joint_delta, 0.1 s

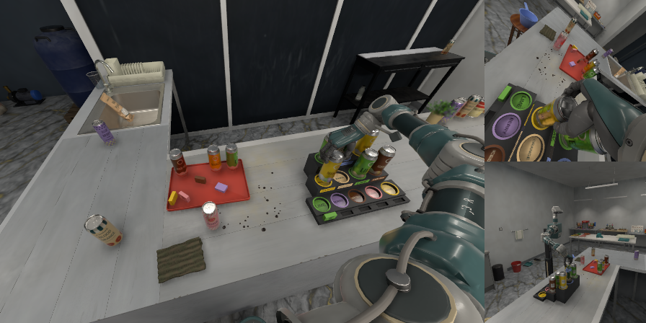R joints 55 81 -65 49 129 -88 -105, 404 -594 207, 0 0 -100, 39 92 0, 51, tips 15 13 124, 24 78 125, 6 78 125, -10 43 56, -22 42 51. Torso joints 896. Base. Head -28 46. Camera 124 -47 718, 61 -32 -72, -47 -88 0

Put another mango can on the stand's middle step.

R502501500502497501503485t501523496i499489498m500488497r500499500l500500500 B500500500 E499500
